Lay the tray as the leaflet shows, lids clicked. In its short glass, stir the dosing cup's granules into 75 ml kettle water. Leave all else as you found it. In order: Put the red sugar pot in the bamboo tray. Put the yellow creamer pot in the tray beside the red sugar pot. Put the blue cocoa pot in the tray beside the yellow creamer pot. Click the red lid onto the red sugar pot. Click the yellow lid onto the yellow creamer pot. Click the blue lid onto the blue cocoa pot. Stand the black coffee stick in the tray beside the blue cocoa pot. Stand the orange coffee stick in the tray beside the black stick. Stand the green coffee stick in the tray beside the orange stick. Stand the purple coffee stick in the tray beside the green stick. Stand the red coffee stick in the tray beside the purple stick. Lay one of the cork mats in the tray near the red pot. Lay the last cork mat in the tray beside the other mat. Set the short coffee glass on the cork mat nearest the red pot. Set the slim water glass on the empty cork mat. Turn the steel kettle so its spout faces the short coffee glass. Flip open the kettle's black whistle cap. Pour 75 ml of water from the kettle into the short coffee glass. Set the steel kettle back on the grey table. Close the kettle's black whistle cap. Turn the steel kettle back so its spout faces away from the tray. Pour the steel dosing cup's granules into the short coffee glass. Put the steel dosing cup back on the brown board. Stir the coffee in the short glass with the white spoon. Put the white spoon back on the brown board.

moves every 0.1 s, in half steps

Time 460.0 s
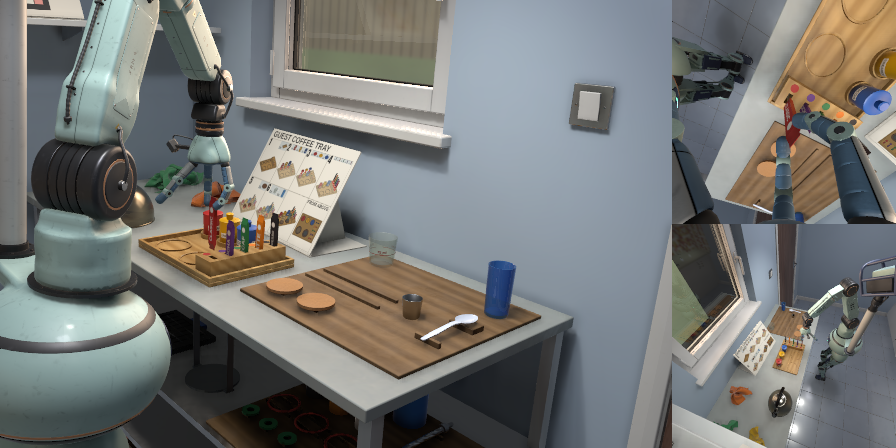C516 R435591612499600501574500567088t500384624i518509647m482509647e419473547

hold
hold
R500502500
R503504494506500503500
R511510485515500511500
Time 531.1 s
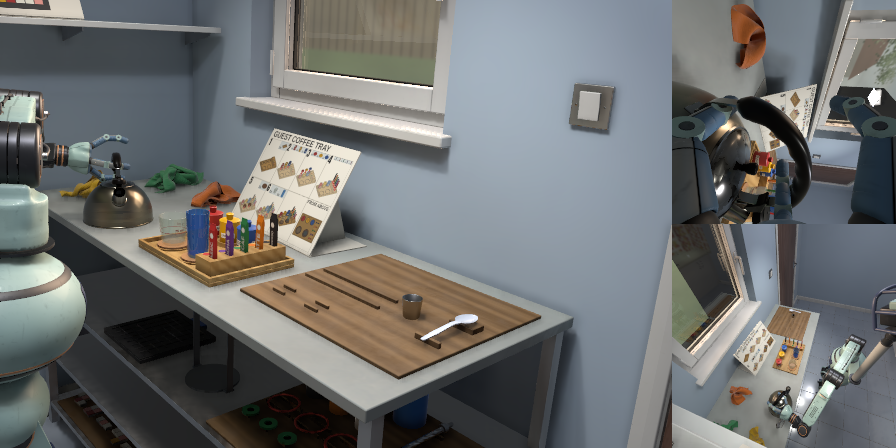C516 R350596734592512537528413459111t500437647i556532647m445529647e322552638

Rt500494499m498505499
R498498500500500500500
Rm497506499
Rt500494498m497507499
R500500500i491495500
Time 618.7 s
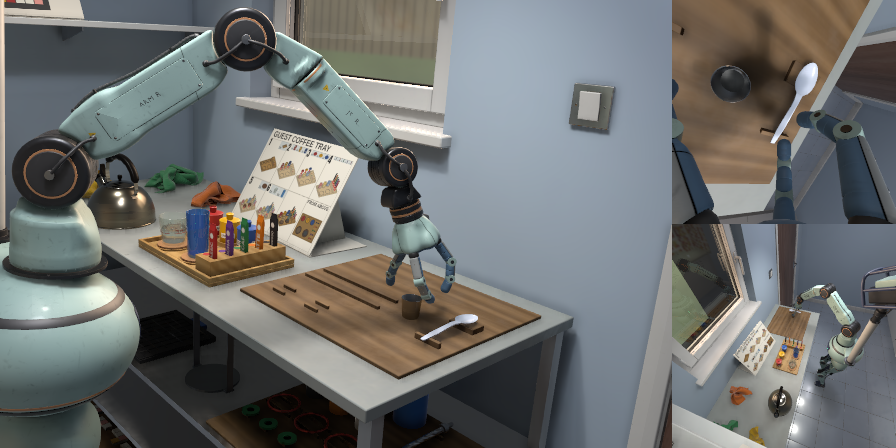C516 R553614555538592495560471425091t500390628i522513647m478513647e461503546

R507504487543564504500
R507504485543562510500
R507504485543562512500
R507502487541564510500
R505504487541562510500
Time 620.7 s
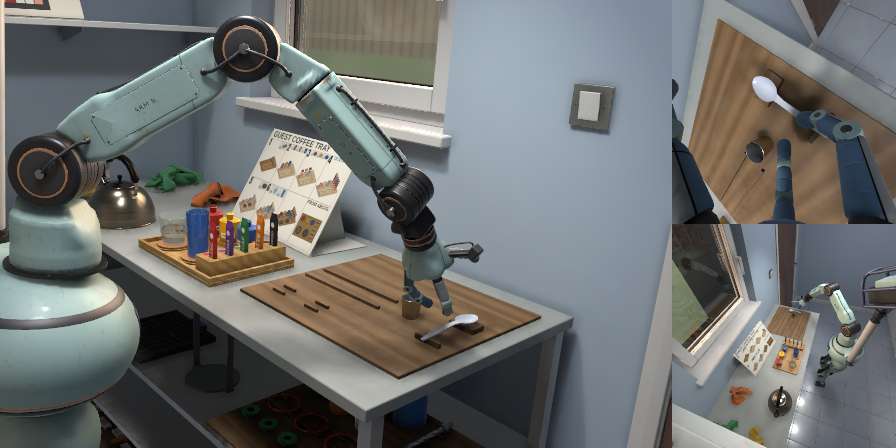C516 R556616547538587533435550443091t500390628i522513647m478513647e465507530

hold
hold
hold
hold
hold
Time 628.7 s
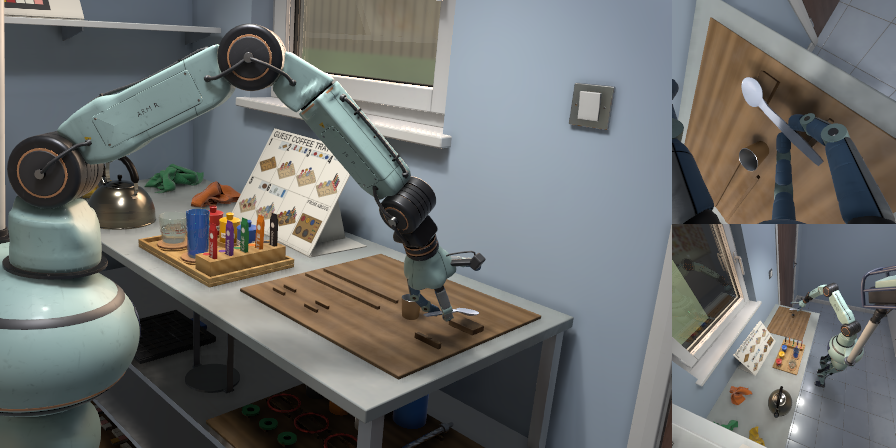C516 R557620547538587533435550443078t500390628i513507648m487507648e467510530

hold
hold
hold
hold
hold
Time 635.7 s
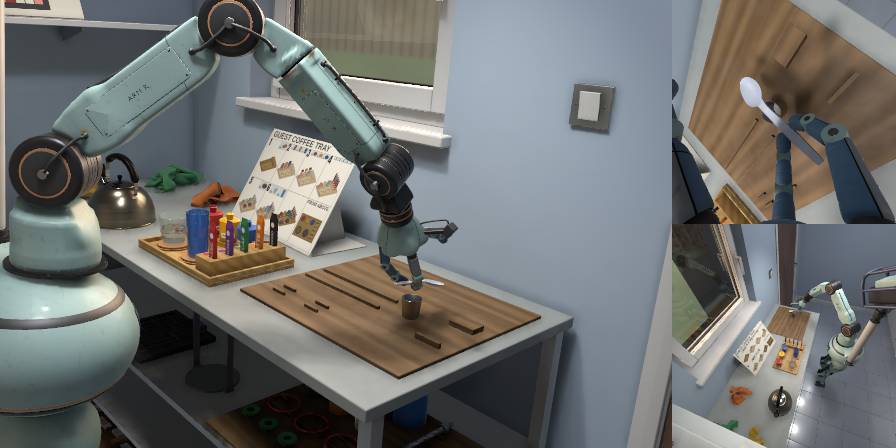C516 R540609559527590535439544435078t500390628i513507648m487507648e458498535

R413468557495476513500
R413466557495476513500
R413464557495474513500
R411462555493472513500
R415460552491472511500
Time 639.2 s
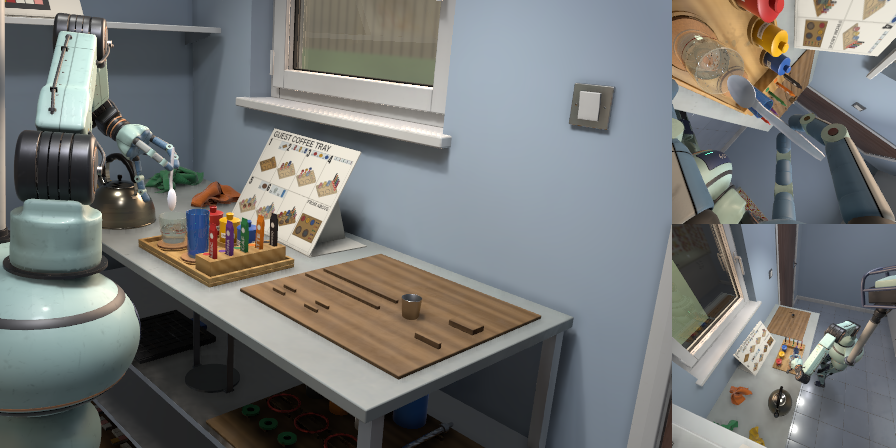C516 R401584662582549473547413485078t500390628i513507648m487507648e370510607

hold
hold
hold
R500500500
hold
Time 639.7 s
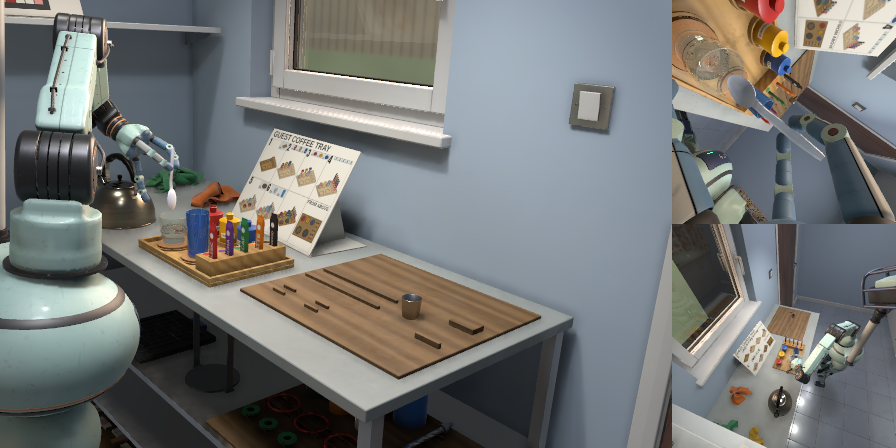C516 R401584662582550473547413485078t500390628i513507648m487507648e370510607

hold
hold
hold
hold
hold
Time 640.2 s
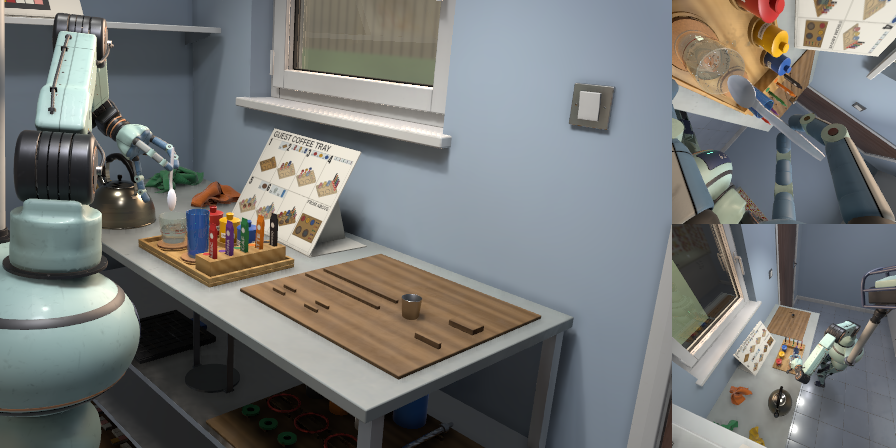C516 R401584662582550473547413485078t500390628i513507648m487507648e370510607

hold
hold
hold
hold
hold
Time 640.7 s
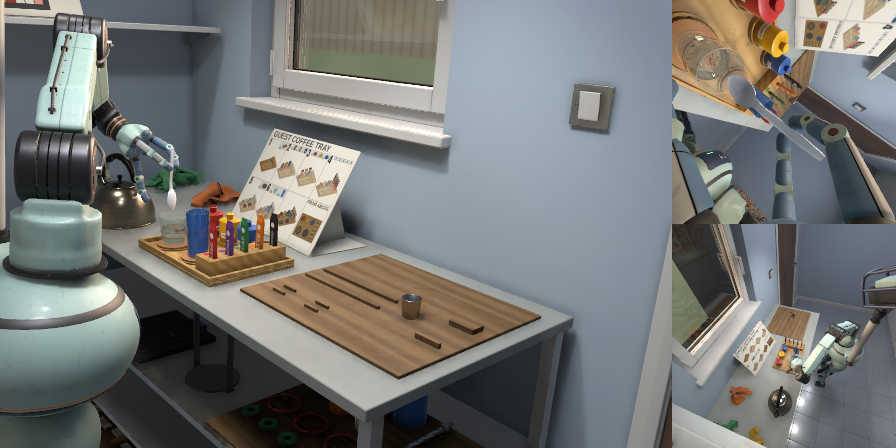C516 R401584662582550473547413485078t500390628i513507648m487507648e370510607

hold
hold
hold
hold
hold
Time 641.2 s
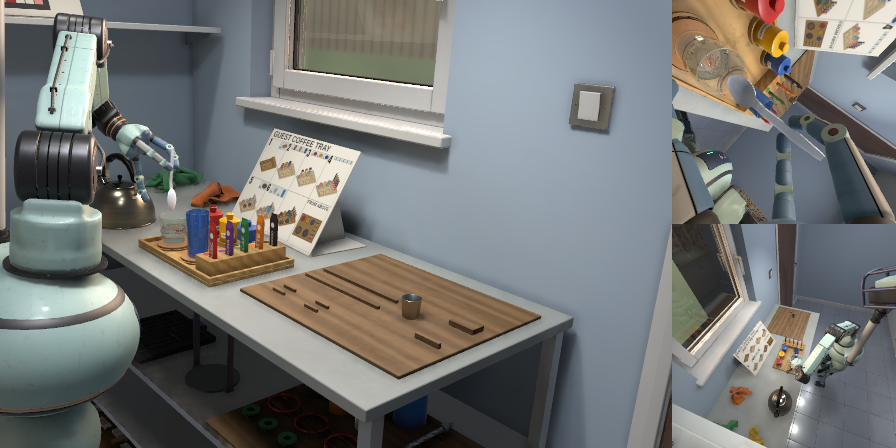C516 R401584662582550473547413485078t500390628i513507648m487507648e370510607

hold
hold
hold
hold
hold
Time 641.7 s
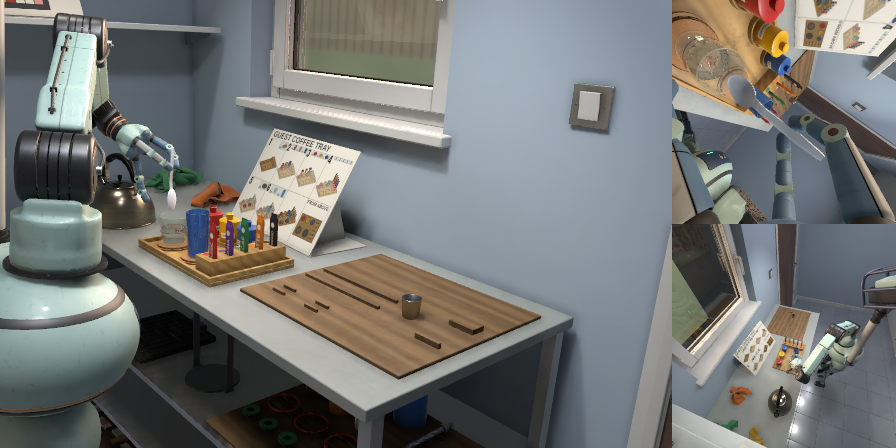C516 R401584662582550473547413485078t500390628i513507648m487507648e370510607

hold
hold
hold
hold
hold
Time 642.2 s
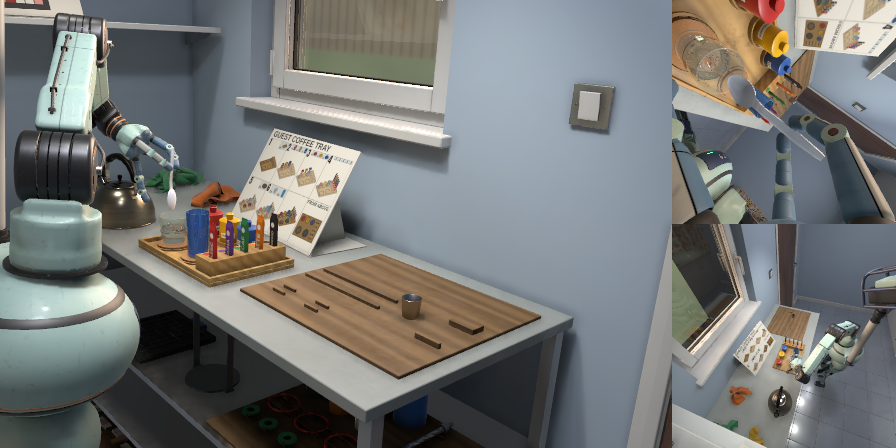C516 R401584662582550473547413485078t500390628i513507648m487507648e370510607

hold
hold
hold
hold
hold
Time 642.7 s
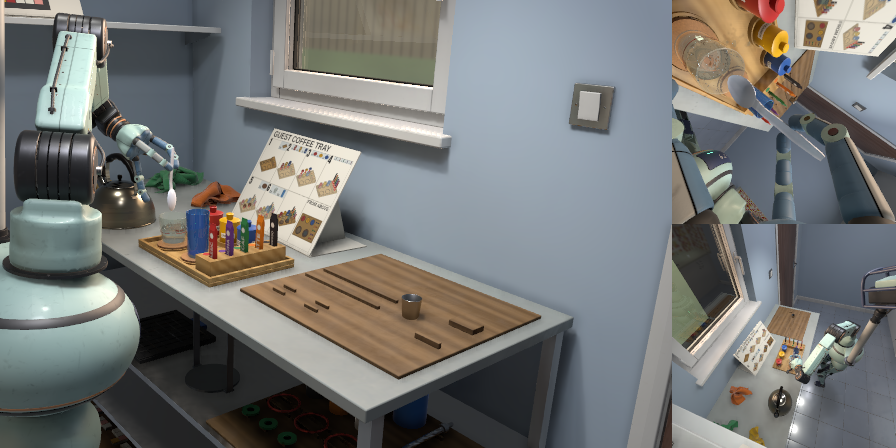C516 R401584662582550473547413485078t500390628i513507648m487507648e370510607

hold
hold
hold
hold
R502516504485504489500
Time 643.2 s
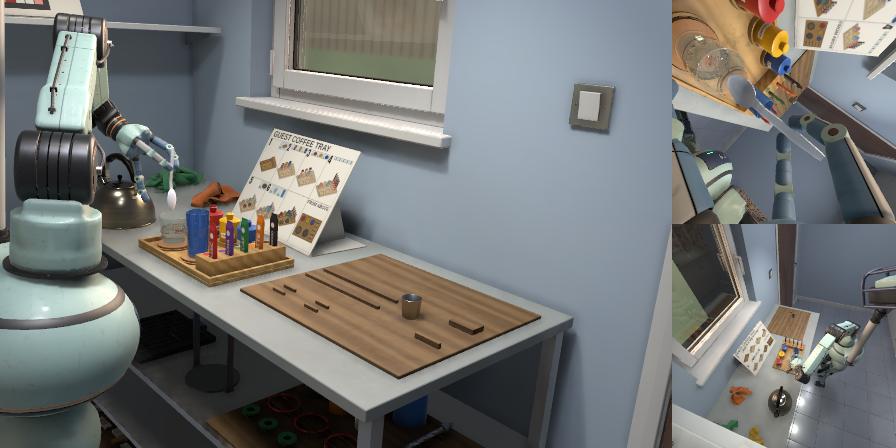C516 R401584662583548472546413485078t500390628i513507648m487507648e370510607

R503532508472506481500
R501548508479504486500
R500554504
R502556498
R500556498
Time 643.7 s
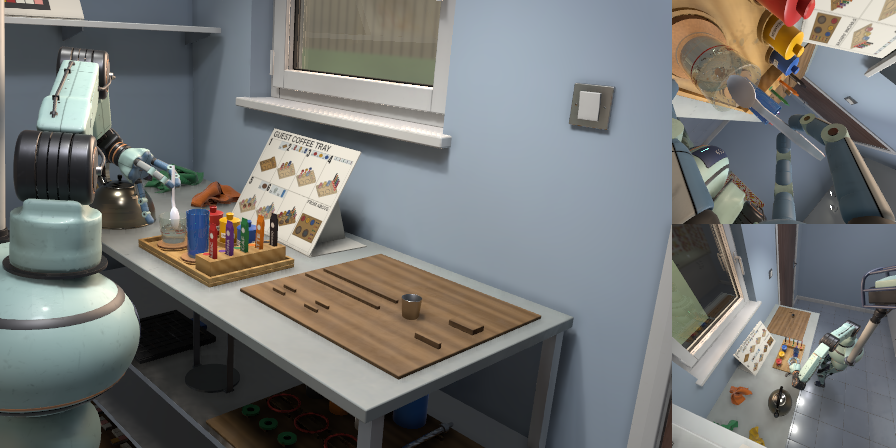C516 R402597663585537464538408495078t500390628i513507648m487507648e368526615

R500546500
R498536500
R496520498
R494506497
R505500493
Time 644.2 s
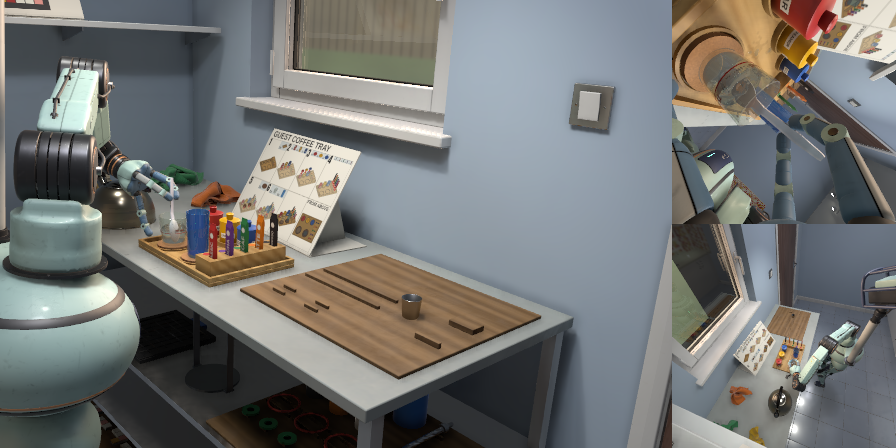C516 R401604662585538464539408495078t500390628i513507648m487507648e367531616

R517500492
R518500502
R507500513
R492500517
R477500514
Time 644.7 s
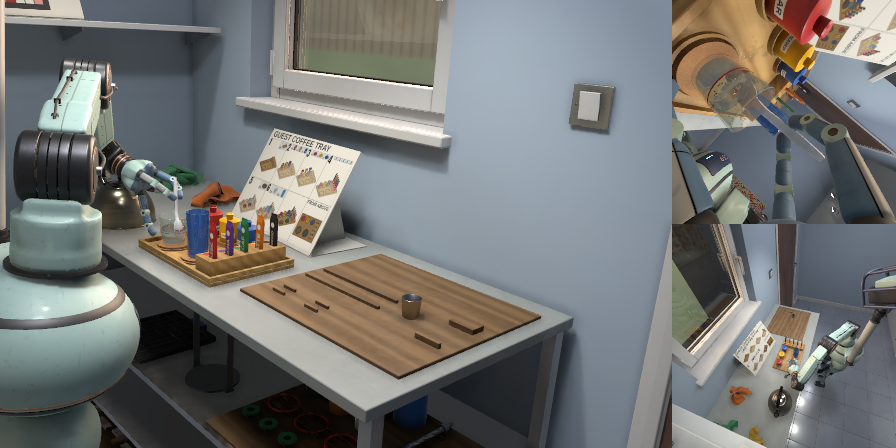C516 R402604664585538464539408495078t500390628i513507648m487507648e368532617

R472500505
R477500494
R493500487
R508500483
R523500486
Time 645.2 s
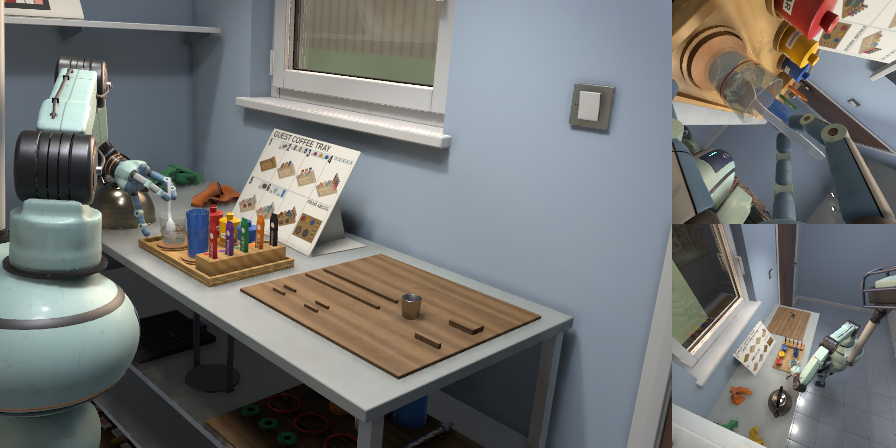C516 R399604662585538464539408495078t500390628i513507648m487507648e366531616

R529500493
R523500506
R508500515
R490500517
R477500514
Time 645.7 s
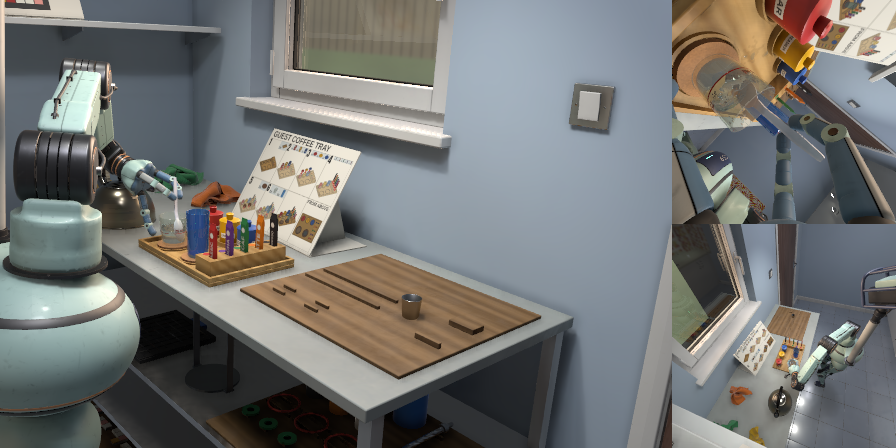C516 R402604664585538464539408495078t500390628i513507648m487507648e368532617

R474500504
R478500496
R491500487
R508500481
R523498486
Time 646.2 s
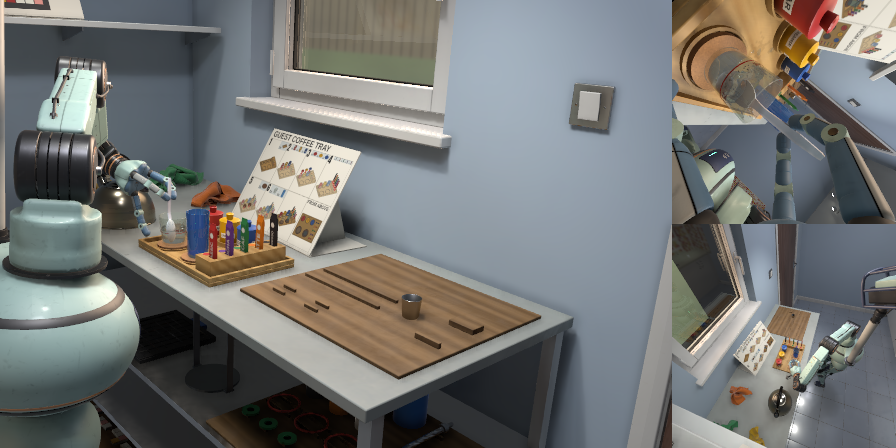C516 R400604662585538464539408496078t500390628i513507648m487507648e366531616

R527500493
R521500506
R509500515
R492500517
R477500514
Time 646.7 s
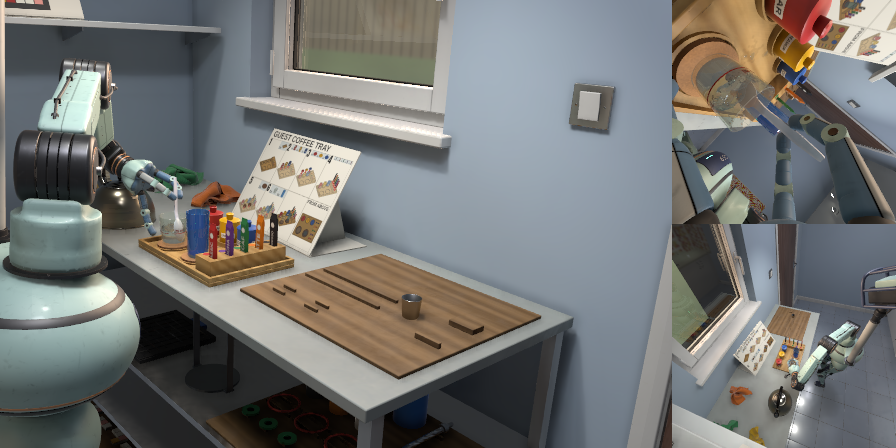C516 R403603664585538464539408495078t500390628i513507648m487507648e368532617

R472500505
R477500494
R491500487
R508500483
R523500486
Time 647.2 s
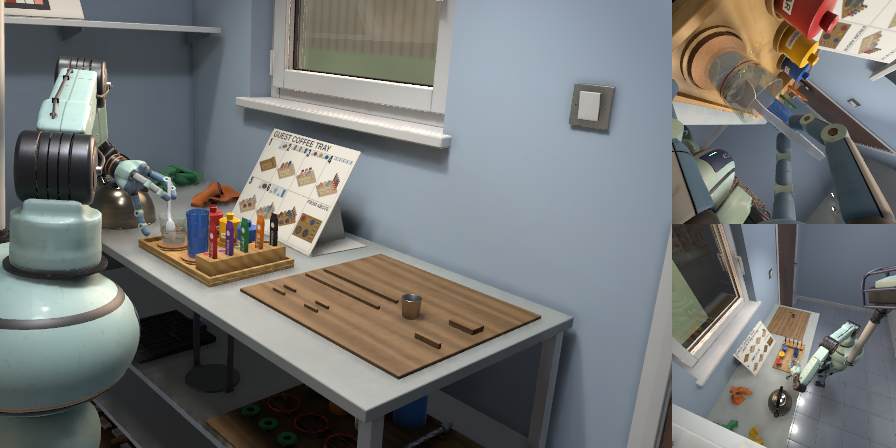C516 R400604662585538464539408495078t500390628i513507648m487507648e366531616

R529500493
R522500504
R509500513
R492500517
R477500516
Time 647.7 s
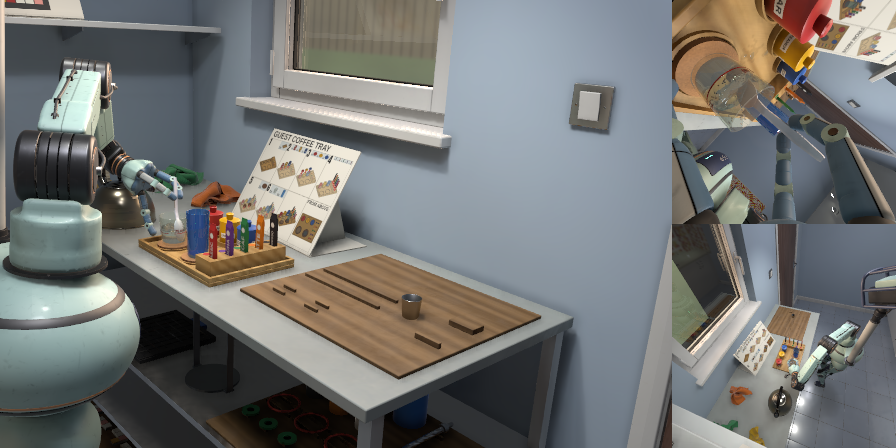C516 R402603664585538464539408495078t500390628i513507648m487507648e368532617

R473500507
R476500496
R485500495
hold
hold
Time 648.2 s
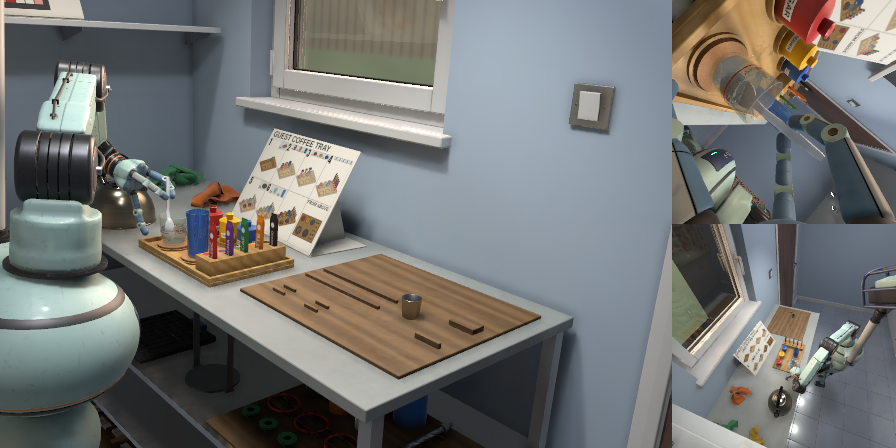C516 R398604664585538464539408495078t500390628i513507648m487507648e365533617

hold
hold
hold
hold
R505500491
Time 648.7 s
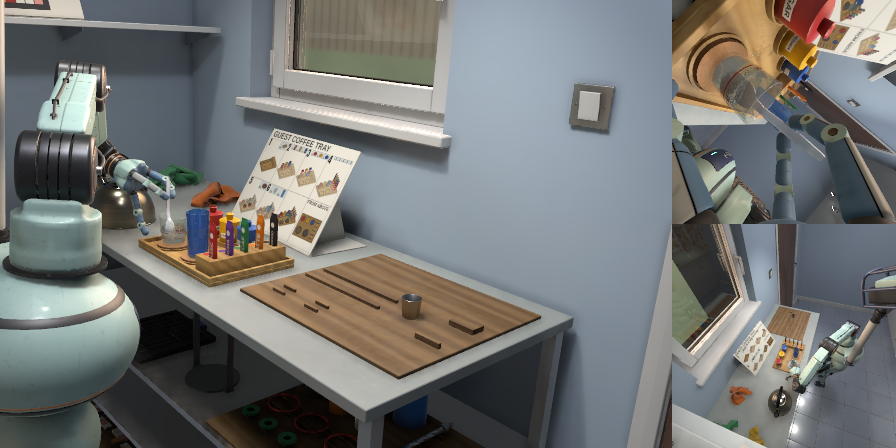C516 R398604664585538464539408495078t500390628i513507648m487507648e365533617

R512500483
R523500484
R527500493
R523500506
R509500515
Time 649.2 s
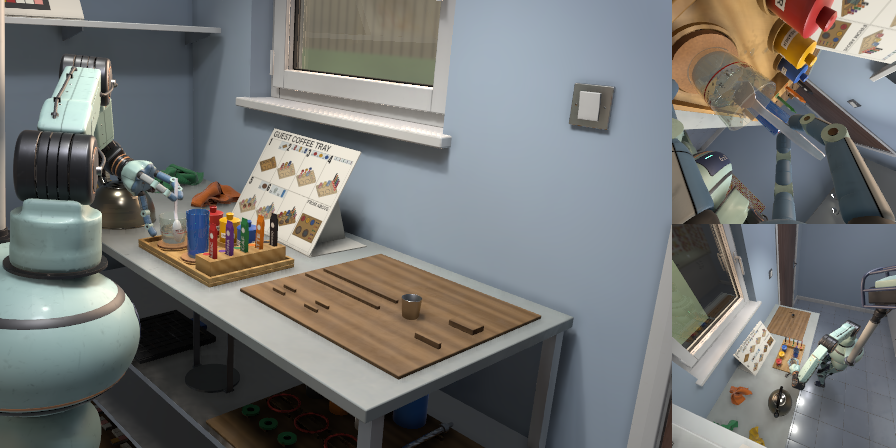C516 R404604662585538464539408495078t500390628i513507648m487507648e368530616

R492500517
R477500514
R472500505
R478500496
R491500487
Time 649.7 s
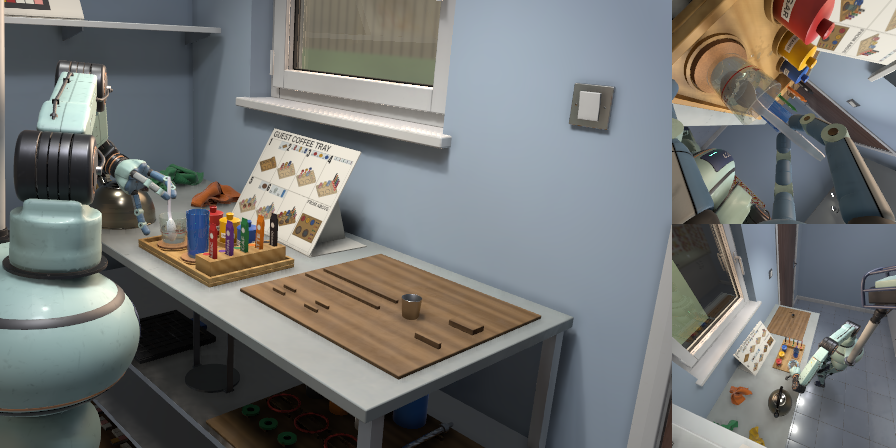C516 R398604664585538464539408495078t500390628i513507648m487507648e366533617

R508500481
R523500486
R529500493
R521500506
R507500513
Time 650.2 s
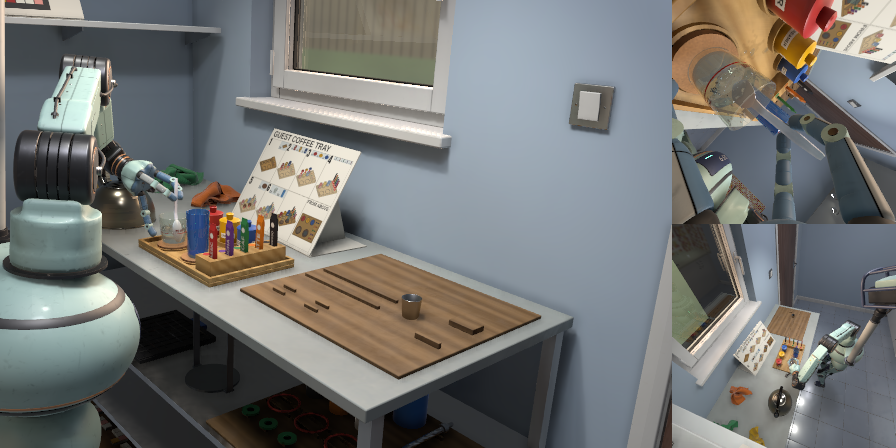C516 R403604662585538464539408495078t500390628i513507648m487507648e368530616

R492500517
R479500516
R473500507
R475500494
R491500487
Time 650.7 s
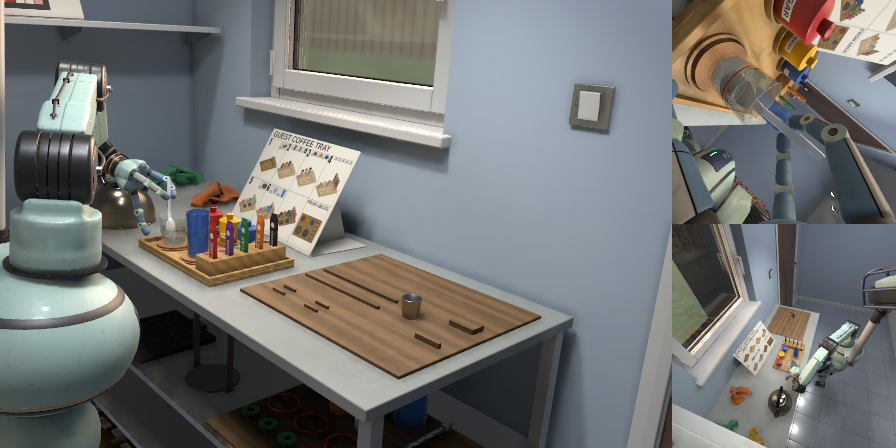C516 R398604664585538464539408495078t500390628i513507648m487507648e366533617

R508500481
R523500486
R529500493
R523500506
R509500513
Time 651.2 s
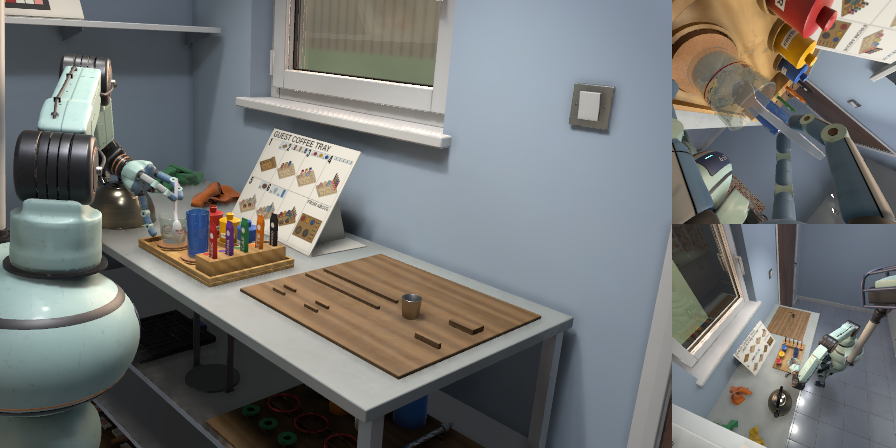C516 R404604662585538464539408495078t500390628i513507648m487507648e368530616

R491500513
R481500510
R484500502
R495500494
R499500494
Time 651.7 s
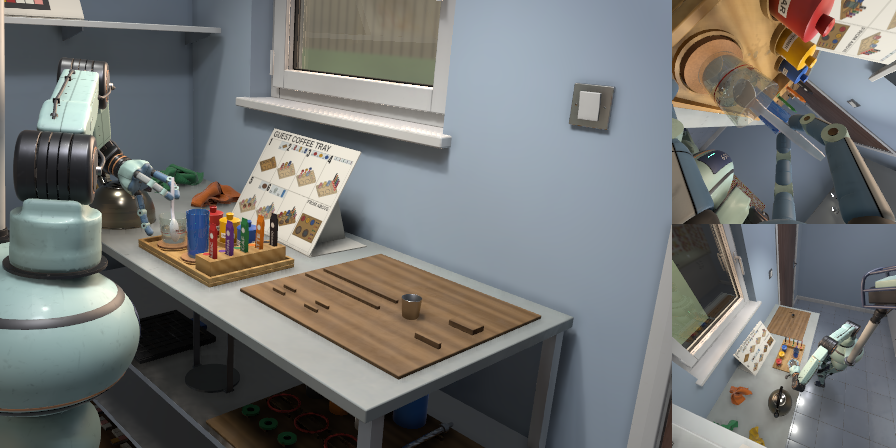C516 R401603663585538464539408495078t500390628i513507648m487507648e367532616

hold
hold
hold
hold
hold
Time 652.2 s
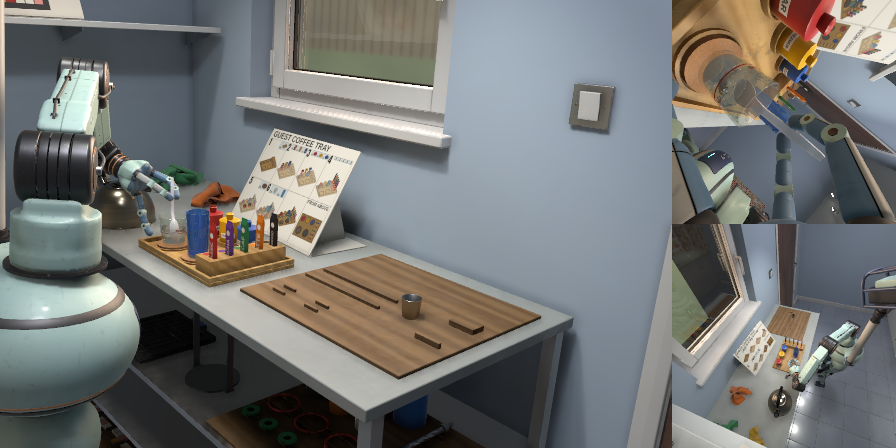C516 R401604663585538464539408495078t500390628i513507648m487507648e367532616

hold
hold
hold
hold
hold
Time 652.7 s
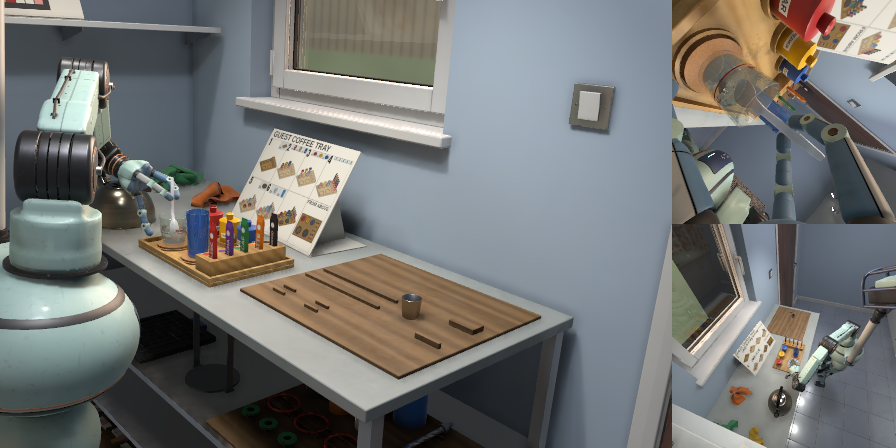C516 R401604663585538464539408495078t500390628i513507648m487507648e367532616

hold
hold
hold
hold
hold
